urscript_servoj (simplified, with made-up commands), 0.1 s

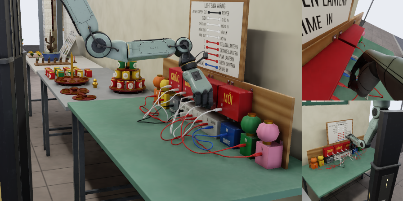R joints -10 19 75 -25 -79 86, 677 35 128, 15 24 -96, 35 -92 -18, 0, tips 21 45 129, 25 64 132, 8 54 76, -14 52 67. Torso joints 834. Base. Camera 432 -1599 546, 2 97 -23, 100 -1 2
servoj([-0.1737, 0.3350, 1.3101, -0.4365, -1.3772, 1.4991])
rq_move(255)
set_thumb([0.021, 0.045, 0.129])
set_index([0.025, 0.064, 0.132])
set_middle([0.008, 0.054, 0.076])
set_ring([-0.014, 0.052, 0.067])
set_torso([0.834])
set_base([0.000, 0.000, 0.0000])

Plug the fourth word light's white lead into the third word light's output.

servoj([-0.1748, 0.3544, 1.2891, -0.4363, -1.3684, 1.5003])
set_thumb([0.026, 0.066, 0.116])
set_index([0.030, 0.042, 0.116])
set_base([0.000, 0.000, 0.0005])
